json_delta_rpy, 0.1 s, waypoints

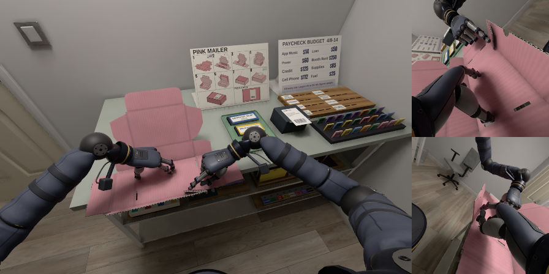R 425 -80 812, -5 34 -94, -14 93 35, 0, tips 33 78 94, 28 111 121, 5 41 64, -10 37 59, -22 38 54. L 494 95 814, 16 -2 -99, -4 100 -3, 96, tips 15 11 122, 23 -102 125, 7 -106 125, -10 -40 66, -22 -39 60. Base. Head -12 45. Camera 127 -16 1331, 70 -14 -70, -20 -98 0

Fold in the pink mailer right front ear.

{"right": {"position": {"x": 9.2, "y": -8.7, "z": 6.5}, "rotation": {"roll": -0.1, "pitch": 0.1, "yaw": 0.2}, "thumb": {"thumb_x": 0.1, "thumb_y": 0.0, "thumb_z": 0.1}, "index": {"index_x": 2.1, "index_y": -0.6, "index_z": 0.1}, "middle": {"middle_x": 0.0, "middle_y": -1.4, "middle_z": 0.7}, "ring": {"ring_x": -0.1, "ring_y": 0.1, "ring_z": 0.0}, "little": {"little_x": 0.7, "little_y": 0.2, "little_z": 0.2}}, "left": {"position": {"x": -1.7, "y": 2.4, "z": -16.2}, "rotation": {"roll": 2.7, "pitch": 0.6, "yaw": 0.2}, "grip": 0.89, "thumb": {"thumb_x": 3.1, "thumb_y": -3.1, "thumb_z": 0.8}, "index": {"index_x": 1.0, "index_y": 12.4, "index_z": 2.8}, "middle": {"middle_x": 0.9, "middle_y": 0.7, "middle_z": 0.6}, "ring": {"ring_x": -0.1, "ring_y": 0.7, "ring_z": -1.0}, "little": {"little_x": 0.6, "little_y": 0.8, "little_z": -0.9}}, "base": {"forward": -0.2, "left": 0.0, "turn_left": 0.0}, "head": {"pan": 0.2, "tilt": 0.2}}
